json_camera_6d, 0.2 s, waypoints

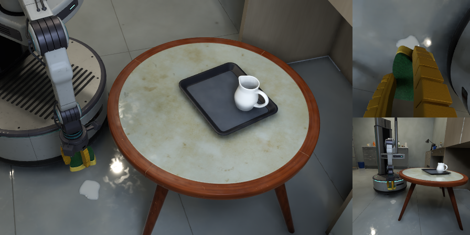R -335 143 1503, -4 66 75, -78 -49 39, 52. Camera 1438, 3 -66 -75
{"arm": {"position": [-0.335, 0.143, 1.503], "rotation": [-0.619, 0.578, -0.531, -0.784, -0.487, 0.385], "gripper": 0.052}}

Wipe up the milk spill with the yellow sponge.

{"arm": {"position": [-0.336, 0.165, 1.528], "rotation": [-0.619, 0.578, -0.532, -0.784, -0.485, 0.387], "gripper": 0.048}}
